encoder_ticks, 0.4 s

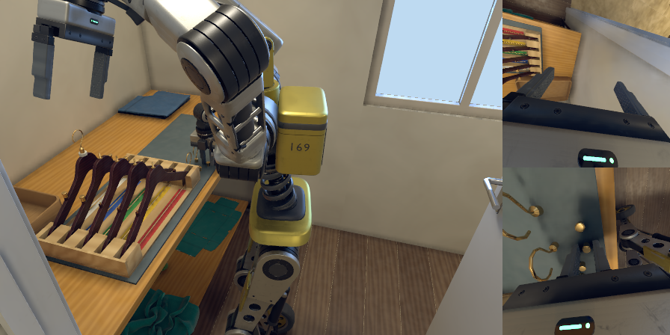R joints 49 85 -90 124 61 -59 -31, 260 -349 408, 0 0 -100, -98 19 0, 24. L joints 4 142 39 100 129 -110 22, 302 305 958, 19 35 -92, 12 92 37, 110. Torso joints 469. Base. Camera -26 798 1166, 8 -83 -56, -99 -10 0
2602,3015,1022,3464,2739,1373,1692,24,2098,3668,2491,3186,3517,796,2293,110,469,0,0,2048

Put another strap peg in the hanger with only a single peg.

2602,3016,1022,3466,2740,1372,1691,0,2098,3668,2491,3186,3517,796,2293,110,469,0,0,2048
